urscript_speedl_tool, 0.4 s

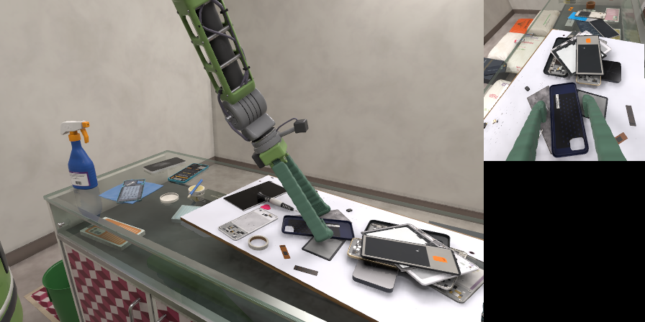R 180 383 617, 56 82 -12, -22 0 -98, 88. Camera 421, -1 35 94, 100 2 0

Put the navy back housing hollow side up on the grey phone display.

speedl(in_tool([-0.005, 0.001, 0.007, -0.02, -0.01, -0.01]), a=5)
rq_move(94)
